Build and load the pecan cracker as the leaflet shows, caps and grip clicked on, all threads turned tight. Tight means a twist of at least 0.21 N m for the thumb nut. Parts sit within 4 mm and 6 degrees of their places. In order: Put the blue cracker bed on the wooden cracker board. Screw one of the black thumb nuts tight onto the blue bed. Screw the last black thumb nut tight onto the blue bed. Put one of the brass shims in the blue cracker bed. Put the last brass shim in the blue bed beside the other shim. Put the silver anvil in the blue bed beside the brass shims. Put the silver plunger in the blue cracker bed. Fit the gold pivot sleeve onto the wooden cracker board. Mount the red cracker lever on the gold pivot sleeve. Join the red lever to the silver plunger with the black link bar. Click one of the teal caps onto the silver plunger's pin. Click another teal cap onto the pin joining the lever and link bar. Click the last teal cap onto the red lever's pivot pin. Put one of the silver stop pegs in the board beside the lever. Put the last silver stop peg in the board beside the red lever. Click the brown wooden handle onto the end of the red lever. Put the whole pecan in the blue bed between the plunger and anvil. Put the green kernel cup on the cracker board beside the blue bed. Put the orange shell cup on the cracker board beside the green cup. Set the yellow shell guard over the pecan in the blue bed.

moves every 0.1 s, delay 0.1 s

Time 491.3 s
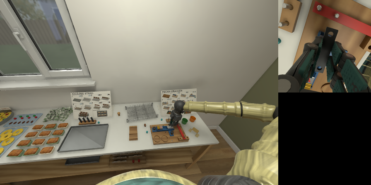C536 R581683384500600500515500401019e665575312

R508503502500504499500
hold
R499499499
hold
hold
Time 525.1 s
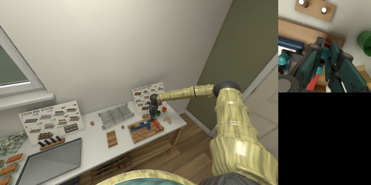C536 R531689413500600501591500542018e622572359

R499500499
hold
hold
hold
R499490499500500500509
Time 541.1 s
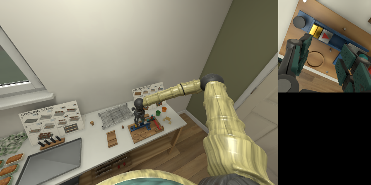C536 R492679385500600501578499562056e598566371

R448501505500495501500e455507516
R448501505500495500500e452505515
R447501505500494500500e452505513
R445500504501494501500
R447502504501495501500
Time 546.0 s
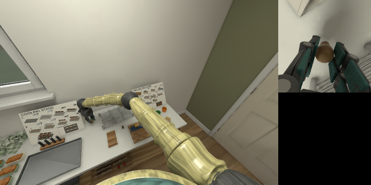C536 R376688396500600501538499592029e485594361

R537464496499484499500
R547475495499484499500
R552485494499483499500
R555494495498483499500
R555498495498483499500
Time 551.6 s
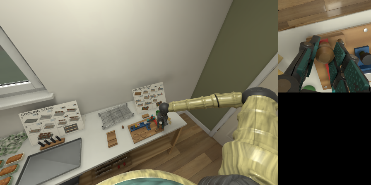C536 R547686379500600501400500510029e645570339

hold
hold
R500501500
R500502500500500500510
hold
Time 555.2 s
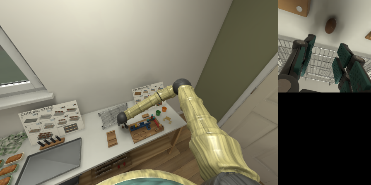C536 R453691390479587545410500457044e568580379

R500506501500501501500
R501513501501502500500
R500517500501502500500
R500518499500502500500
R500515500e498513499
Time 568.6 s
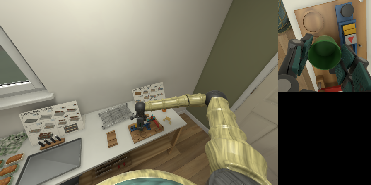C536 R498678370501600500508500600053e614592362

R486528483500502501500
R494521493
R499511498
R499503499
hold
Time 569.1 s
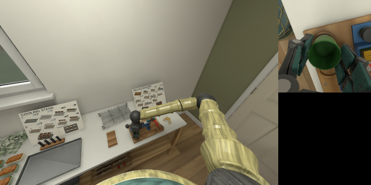C536 R491690361500600500510500600053e607599365

hold
R501505500
R501510500
R501512499
R500509499
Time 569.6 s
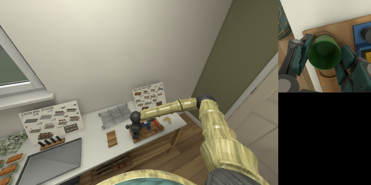C536 R491692361500600500510500600053e607600365

R499505500
hold
hold
R500501500500499500510
hold
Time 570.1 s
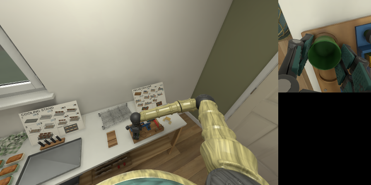C536 R491695361500600500510500600053e606601365

hold
hold
hold
hold
R499489500
R500479501500500500517e504492500
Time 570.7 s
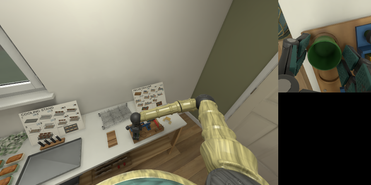C536 R491695361500600500509500600063e606601365

R504473504e509489498
R511474509e512485496
R521479521500499499500e521483492
R531487531e527486487
R536493536500499500500e529488484
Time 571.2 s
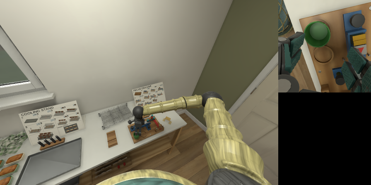C536 R498682368500600500508500600080e613594363

R537496538500498500500e529491483
R537499537500498500500
R537501537500498500500
R537501537
R537500537500499500500e517496487
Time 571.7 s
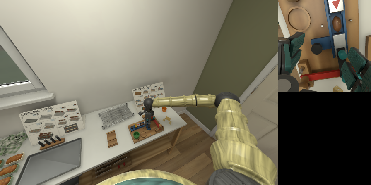C536 R518681389500600500505500600080e627589354

R538500537500498499500e515498488
R538501537
R537501537501499500500
R536501537501498500500
R537500537
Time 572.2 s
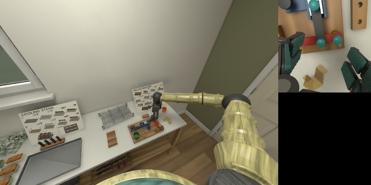C536 R540682412500600499501501600080e636586348

R537500537501499500500e504502496
R537501537501498500500
R537502536
R536501537501499499500
R536502536500498499500
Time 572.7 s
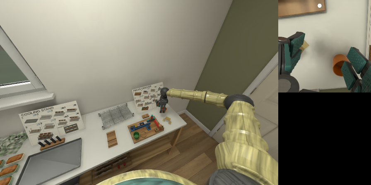C536 R559683431500600500499500600080e637587346

R535506534
R531510531501499499500e494508504
R521513522
R511513512501499500500
R503507504
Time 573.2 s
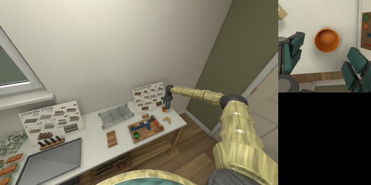C536 R575687447500600499496501600080e633589349

R500502500
hold
hold
R494506498500500499487
R490513497
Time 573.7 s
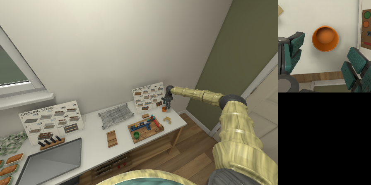C536 R575689448500600500496500600080e633590350

R490518497
R494519498
R497517498
R499512499501500500500
R499506500
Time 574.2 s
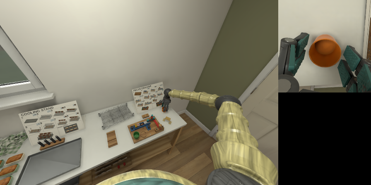C536 R572699447501600500496500600067e629593352

hold
hold
R499498499500500500484
hold
hold
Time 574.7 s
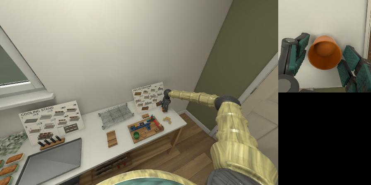C536 R572700447501600500496500600057e629593352

R500500500
hold
hold
R499490499
R499478499
R496465496
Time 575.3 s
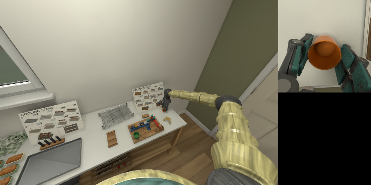C536 R572695446501600501496500600053e630591351

R491457490500499500500
R484457481500498500500e514486490
R476463473
R471475465499498500500
R466485461
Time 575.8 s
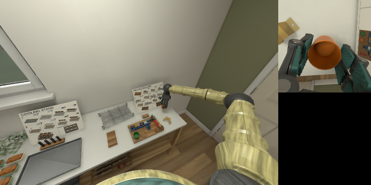C536 R562676435500600501493499600053e637584346

R465494458499499500500
R464498458499498500500
R464501458499498500500e501504499
R464502458
R464502458499498500500
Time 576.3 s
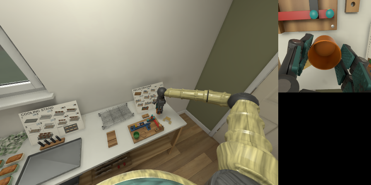C536 R544674412501600501491499600053e639583345

R463501458
R463501458500498501500
R464501458e491506507
R465501458499498500500e489508509
R465503458499498500500
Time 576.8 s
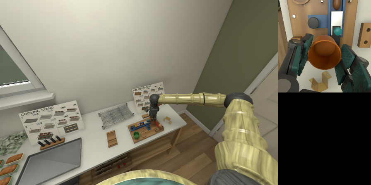C536 R526675391500600501487499599053e636585348

R465507459
R466512461500499500500
R471521465500498500500e478516514
R477528472e481519511
R486527483499499501500e487517506
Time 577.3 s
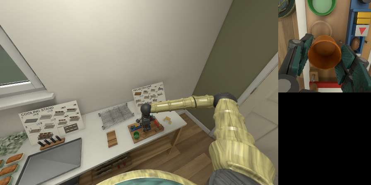C536 R509683370501600501484499599053e625590356

R494521493
R498511498
R499503499500499500500
hold
hold
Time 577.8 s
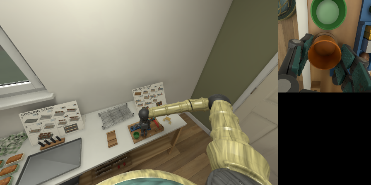C536 R506690367500600501483499599053e621595358

R501505500
R502510501
R502511501
R500509500
R499505499
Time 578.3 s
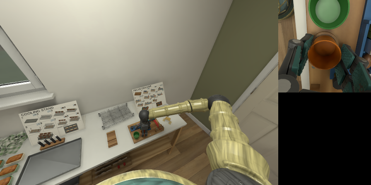C536 R507694368500600501483500599053e621596357

hold
hold
R500501499500500500510
hold
hold
R499499500
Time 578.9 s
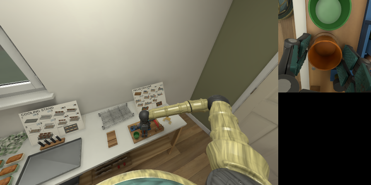C536 R507695367500600501483499599063e621597357

hold
hold
hold
R500490500
R501479500500499500512
R504473503500497500500e510488496
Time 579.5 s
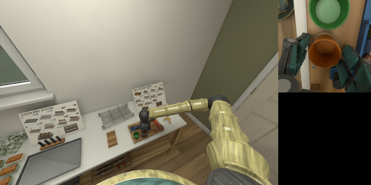C536 R507691367500600501482499598063e622594357

R511473508500494500500e515488492
R524477515500491500500
R536483522500488500500
R542489526500486500500
R543493527500486500500e529489476
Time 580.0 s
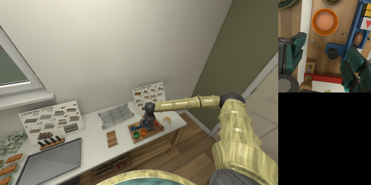C536 R520680376500600501467499594075e631588351

R543496527500487500500e527492476
R544497527500487500500e522494478
R544497528500486499500e521495479
R543497527500486499500
R543498527500486500500
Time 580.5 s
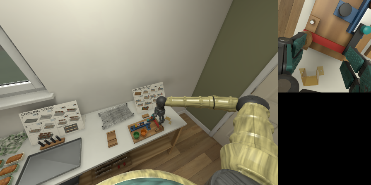C536 R544678391499600501443499582075e645583339

R544498527500487500500
R544501527500487499500
R542505526500486499500
R538512525501487499500
R533518521501488500500e504506494
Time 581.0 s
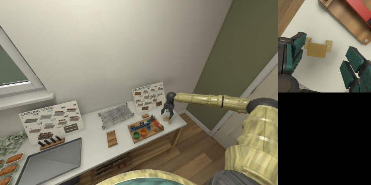C536 R567679406500600500424500565075e652580331

R520520512500491500500
R508518504500494499500
R501510501501497499500
R499502500
hold
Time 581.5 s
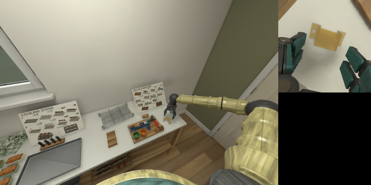C536 R575688411500600500416500555075e652583330

hold
R496506496500500500487
R493513493
R493518493
R495519495
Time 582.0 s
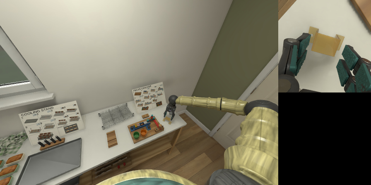C536 R573692409500600500416500555062e652584331

R497516497
R498512499
R499506499
hold
hold
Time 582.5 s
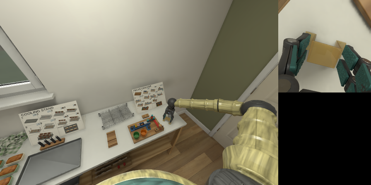C536 R572699408500600500416500555062e650586333

R500499499500500500484
R500500500
hold
hold
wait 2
R499490499
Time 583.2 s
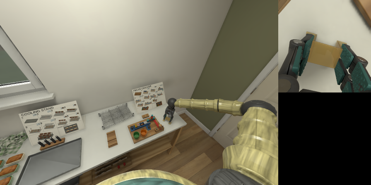C536 R573699409500600500416500555050e650586333

R498478499500502500500
R494464499500505500500
R487456497500508500500
R474457494500509500500e500492501
R462464491499509500500e493498509
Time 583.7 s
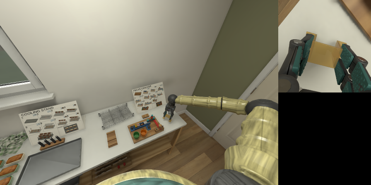C536 R569682408499600501422499562050e652581331

R453477489499510500500
R448488488499510500500
R445495487500510500500
R445499487500509500500
R445501487500509500500e471507528
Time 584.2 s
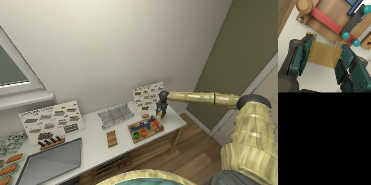C536 R545673401500600500433500574050e644581340

R445502487499510501500
R446505486500510501500
R447508487500509501500
R451514488500509501500e465513524
R457519490500509500500e469516520
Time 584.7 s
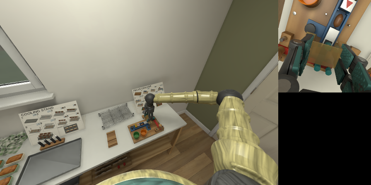C536 R516676394499600500448500585050e626584356

R472521493500507500500
R487519496500504501500
R497511498
R499503499
hold
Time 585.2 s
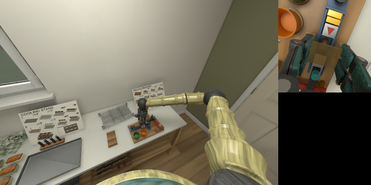C536 R503685391498600500457500590050e615590362

hold
R501499500
hold
R502502500500501499500
R502508500500502499500
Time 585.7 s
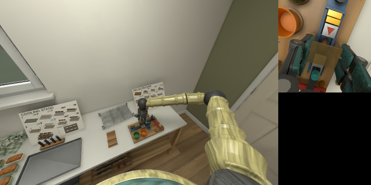C536 R503685391498600500457499590050e615590362

R502512500
R501513500
R500513500
R499512500
R500510500
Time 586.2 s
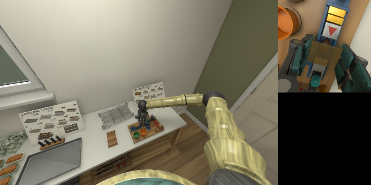C536 R504691391499600499459500591051e614593362

R501504500
hold
hold
R500501500501500499510
R500501500501500499507
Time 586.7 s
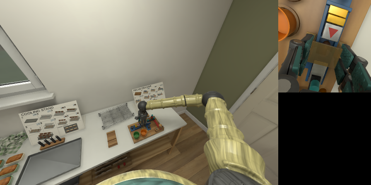C536 R504693391499600500458500591051e614593362

hold
hold
hold
hold
R500490500
R500480499500500500540e505494498
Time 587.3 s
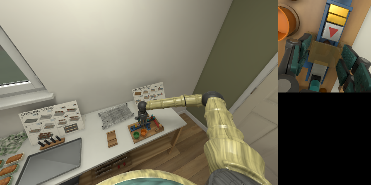C536 R504693391499600500458499591058e614592362

R500467497500500500540e510489496
R502459493499500500537e510484496
R504454490e514480494
R505454486e515479493
R506455486500500500500e515481492
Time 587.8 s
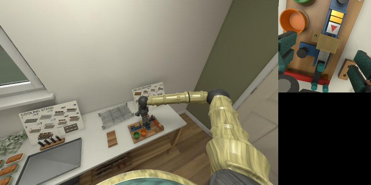C536 R505675388499600500459500591101e619586360

R505460486e512483493
R504470489e508488495
R502480493
R501490496
hold
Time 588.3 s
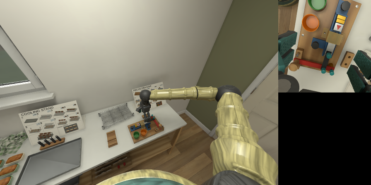C536 R508656382499600501459499591101e625578357

hold
hold
hold
hold
hold
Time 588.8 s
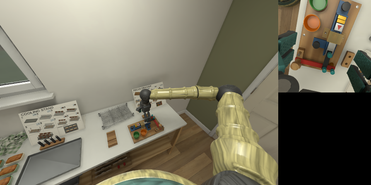C536 R508656382499600500459500591101e625578357

hold
hold
hold
hold
hold
